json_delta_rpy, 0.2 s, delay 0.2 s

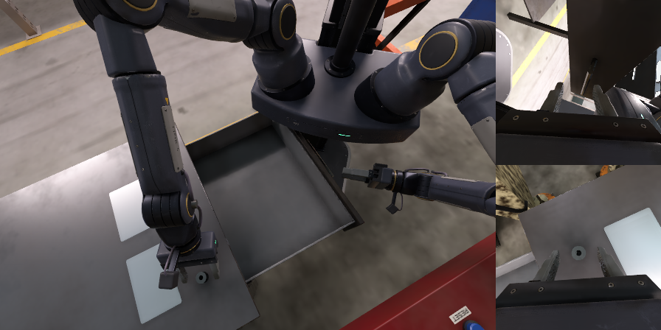R 634 -191 190, 45 21 -87, 42 -91 0, 64. L 217 118 40, 1 -98 -22, 21 -21 96, 50. Camera 571 -55 761, -37 -19 -91, -31 95 -7

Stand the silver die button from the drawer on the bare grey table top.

{"right": {"position": {"x": -11.3, "y": -5.2, "z": 31.7}, "rotation": {"roll": 0.0, "pitch": 0.1, "yaw": 0.0}, "grip": 0.70}}
